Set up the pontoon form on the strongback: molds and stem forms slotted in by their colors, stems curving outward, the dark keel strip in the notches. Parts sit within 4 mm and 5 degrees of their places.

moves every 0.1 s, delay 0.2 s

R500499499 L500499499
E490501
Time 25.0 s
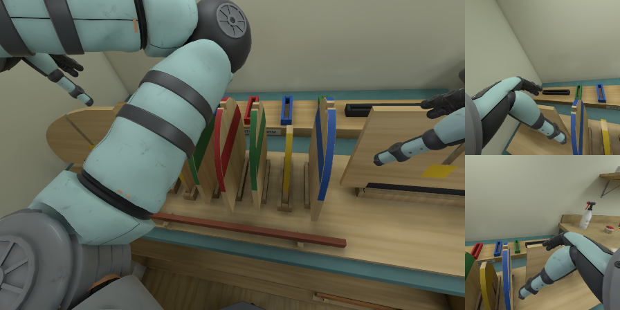C549 R539545290467578553578492561081t513490603i518589604m503590605e601511220 L429534326524592532552516416080t513510603i518411604m503411605e487524320 E537538

E464504
L499498498 E431508
E402512
E389513
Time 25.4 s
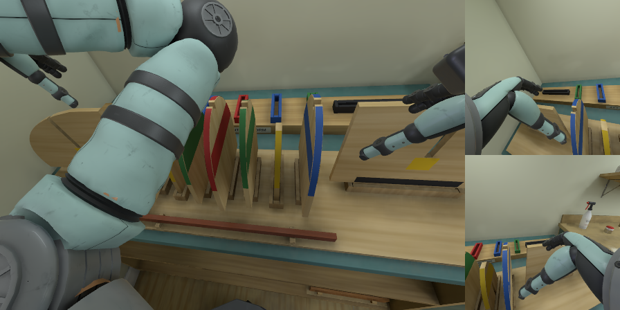C551 R531545296461578548570492571081t513490603i518589604m503590605e601510234 L417533317520592535562516423080t513510603i518411604m503411605e476524318 E530538

E394513
E419510
hold
R500498498
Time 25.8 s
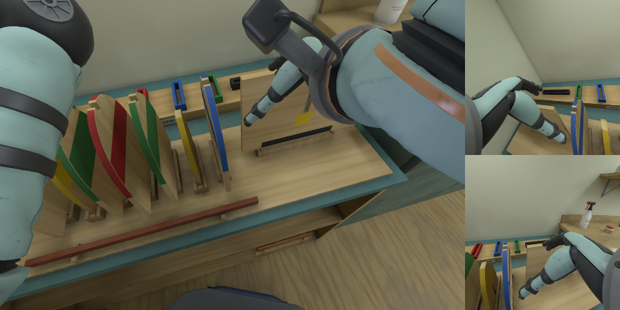C557 R499543305444578527534492594081t513490603i518589604m503590605e588509278 L386531275503592540589516457080t513510603i518411604m503411605e439522302 E504542

hold
hold
hold
hold
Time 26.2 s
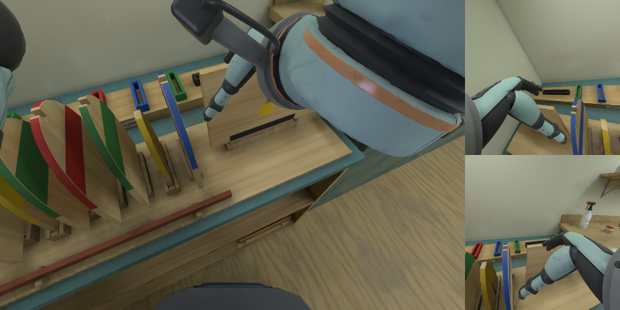C558 R493543305442578523527492596081t513490603i518589604m503590605e585509285 L383531267500592540592516463080t513510603i518411604m503411605e433522297 E500542

hold
R500497499 L500497499
R500492498e501493497 L500491498501500500500e502498499
R501484497501500500500e502484492 L500482494502500500500e502487495
R501477496e502478490 L501472488503500500500e502475491
R501473496e502476490 L501465484504500500500e501467488
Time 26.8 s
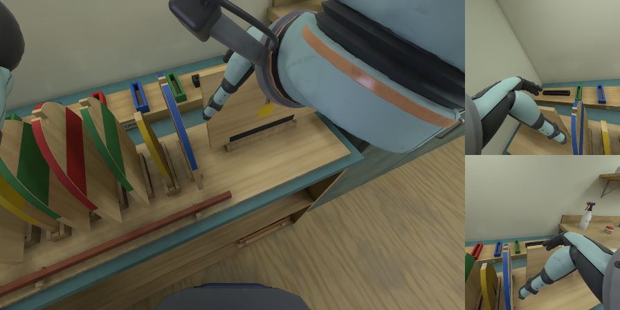C557 R493542306442578523527491596081t513490603i518589604m503590605e585507284 L383530268500591541592516463080t513510603i518411604m503411605e434521297 E500542

R500473498e502475490 L501469492502500500500e504479492
R500476499e502477491 L500483508497500500500e509506500
R500481501e502481493 L500490512e510513502
R501482502e502482493 L501486507e507503498
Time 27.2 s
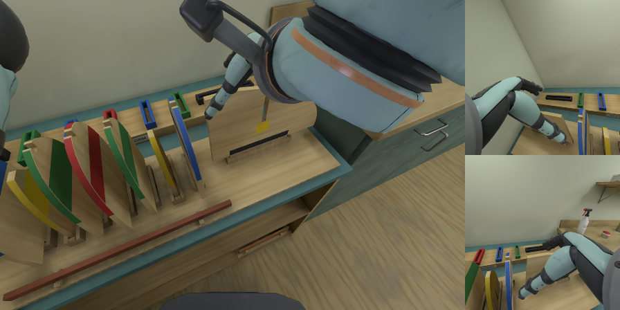C553 R493543312442578524527491596081t513490603i518589604m503590605e585509287 L383531274500591542592517464080t513510603i518411604m503411605e435524302 E500542

R501480500e501480493 L501481501500500500500e505494495
R501478498e501479493 L500479498e504491494
R500478498e501479493 L500478498500500500500e504491494
R500479499e500481494 L501479499e504492495
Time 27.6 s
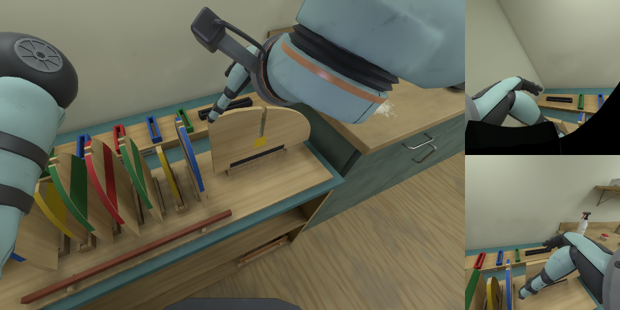C551 R493546318442578524527491596081t513490603i518589604m503590605e586511289 L383535281500591541592516463080t513510603i518411604m503411605e438533305 E500542

R500482500e501483495 L501481501e503493495
R501482501e501483495 L500481501e502493495
R501483501e500483496 L500483501499500500500e503494495
R500488500e500486498 L500488500e503498496
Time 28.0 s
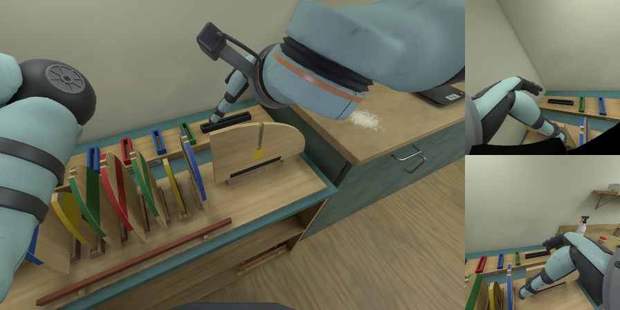C548 R494549324442578524527491596081t513490603i518589604m503590605e586513291 L383537287500591540592516463080t513510603i518411604m503411605e439540308 E500542

R500495499499500500500e500495500 L500494499
hold
R500499500 L501499500
hold
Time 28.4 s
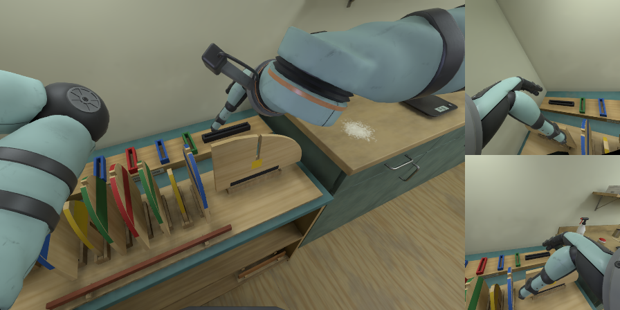C547 R493552326442579523527492596081t513490603i518589604m503590605e586514293 L383540290500592540592516463080t513510603i518411604m503411605e440544309 E500542

hold
hold
B501503507
B503508521
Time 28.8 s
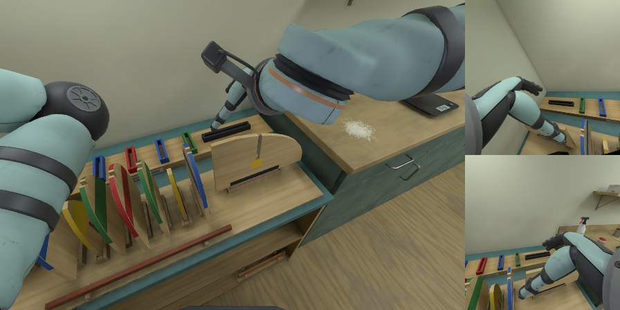C548 R493552326442579523527492596081t513490603i518589604m503590605e586514293 L384540289500592540592516463080t513510603i518411604m503411605e440543308 E500542

B504514537
B506519551
B507524561
B507526567
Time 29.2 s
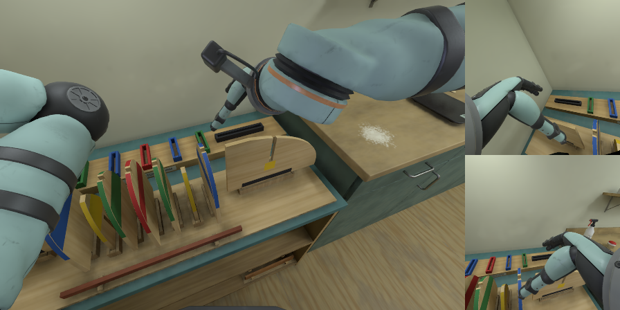C548 R493551326442578523527492596081t513490603i518589604m503590605e584514293 L383539290500592540592516463080t513510603i518411604m503411605e438543309 E500542

B507527569
B507526566
B507523560
B506519550
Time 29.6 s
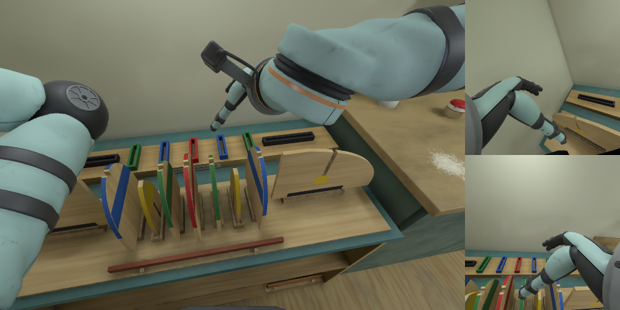C548 R493551326443579523527492596081t513490603i518589604m503590605e587514292 L384540289501592540592515463080t513510603i518411604m503411605e440542308 E500542

B504514536
B502508520
hold
hold
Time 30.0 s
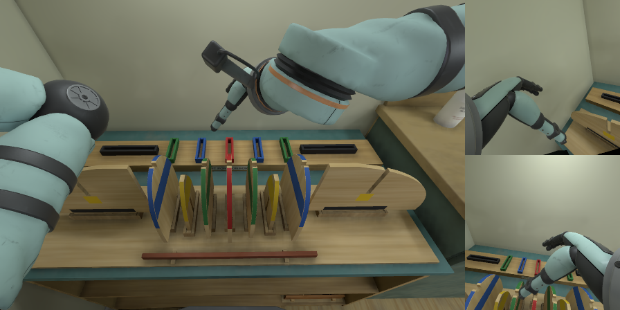C548 R494551326443579523527492596081t513490603i518589604m503590605e588514292 L384540289501592540592515463080t513510603i518411604m503411605e442543308 E500542

hold
hold
R498499500
hold
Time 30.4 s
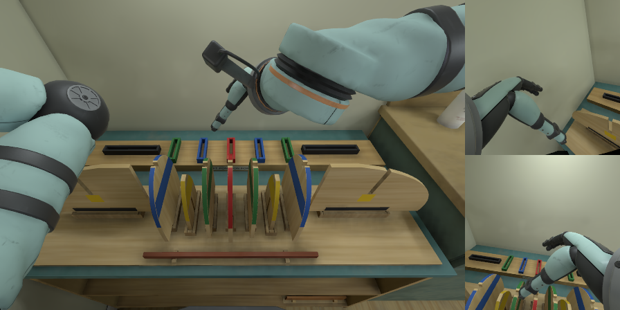C548 R493551326442578523527492596081t513490603i518589604m503590605e585514293 L383539290500592540592516463080t513510603i518411604m503411605e439543309 E500542

hold
hold
hold
R500505497494497503500t500505501i500495501m500495500 L498504499491498500500t500495501i500505501m500505500
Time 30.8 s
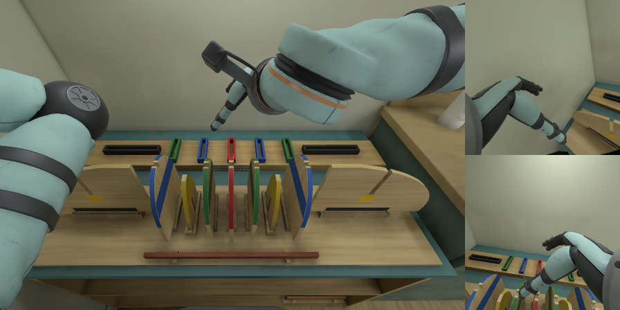C548 R494551326443579523527492596081t513490603i518589604m503590605e587514293 L384540289500592540592516463080t513510603i518411604m503411605e440543309 E500542

R497511495487494507500t500510501i500490501m500489500 L493509500480495499500t500490501i500510501m500511500e497525501
R495515492481492512500t500511501i500488501m500488500 L489510497471493498500t500489501i500512501m500512500e497524500
R494518488475490515500t500512500i500489500m500488500 L487508491464492498500t500488500i500511500m500512500e492523499
R494514484472490517500t500511500i500489500m500488500 L489501483460492497500t500489500i500511500m500512500
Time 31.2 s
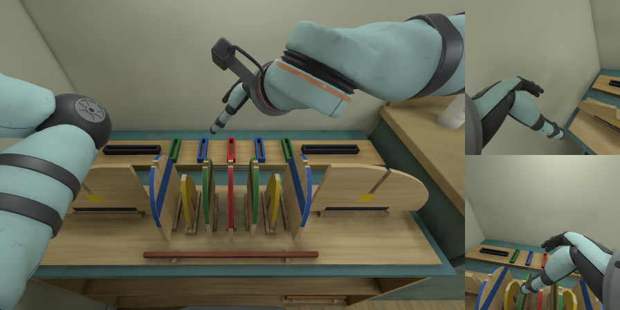C548 R492556324434575505520511597069t513498605i518579606m503580605e590522294 L381543288500599514594504466068t513501605i518421606m503420605e438550309 E500542

R493509481471491518500t500511500i500489500m500488500 L491492476459492496500t500489500i500511500m500512500
R493501479470493519500t500503500i500499500m500499500 L493482471459492495500t500497500i500501500m500501500
R493495478469495519500t501513499i500494499m500497499 L496474470460493494500t500487499i500506499m500503499
R493488479468497519500t500503500i500496500m500496500 L500466470460493493500t500497500i500504500m500504500
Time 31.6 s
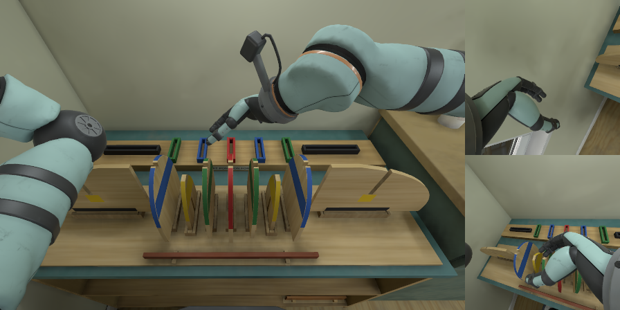C548 R488560315419548468499554584045t513510605i518568606m503568605e596538295 L376541277508589454597482482045t513490605i518432606m503432605e432555308 E500542

R494483480468498518500t500503500 L503459471460493493500t500497500
R496477482469500518500t500504500i500496500m500498500 L506453475460492493500t500494499i500505500m500502500
R498472484469501518500t501516497i500490498m500496499 L510449478460491492500t501483497i500511498m500504499
R500467486468502518500t500499500i500501500m500499500 L514444483460490492500t500501500i500499500m500501500
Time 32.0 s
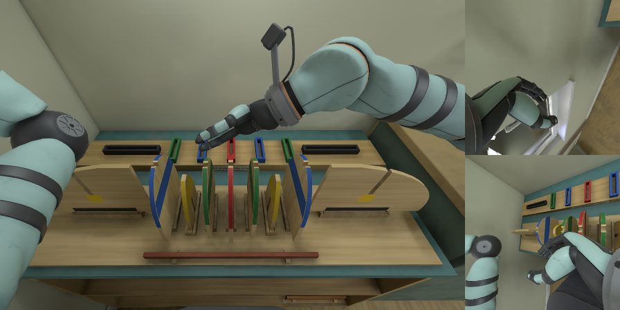C548 R485551307412505453478583551036t513515605i518563606m504564605e597551295 L378522264523546414595469509035t513484604i518437606m504436605e425554307 E500542

R502462490468503517500i500503500 L517441488460489492500i500496500
R504460495469504517500 L519441495460488491500
R507458499469506518500i500502500 L522441501460487491500e483513493
R510457503470507518500t500499500 L524443509461485492500e486514493
